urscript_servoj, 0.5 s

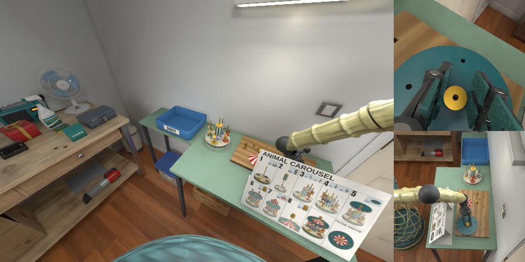R joints 123 26 16 104 87 68 151, 729 -441 69, 3 -68 -73, -100 -5 1, 31. Torso joints 670. Camera 134 22 711, 76 21 -62, 27 -96 0
servoj([2.1505, 0.4515, 0.2864, 1.8137, 1.5180, 1.1808, 2.6328])
rq_move(184)
set_torso([0.670])

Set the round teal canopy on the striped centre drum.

servoj([2.2544, 0.4291, 0.3167, 1.8835, 1.4784, 1.1697, 2.5217])
rq_move(255)
